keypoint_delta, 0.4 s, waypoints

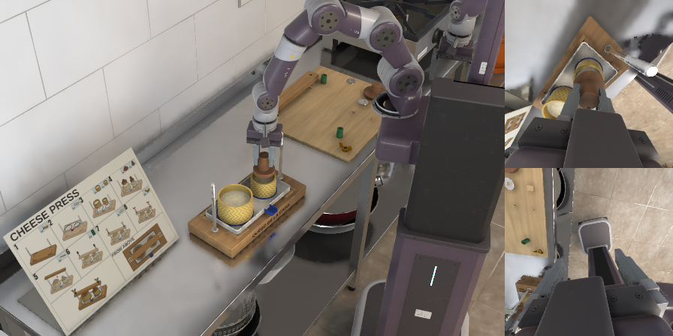R 603 1061 1702, 0 100 0, 96 0 -27, 94. L 38 1198 1468, 0 100 0, 98 0 -19, 33. Base. Camera 1361, 0 64 77, 100 0 0

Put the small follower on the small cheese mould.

R500500500 L499507499491501502511501499 B500500500
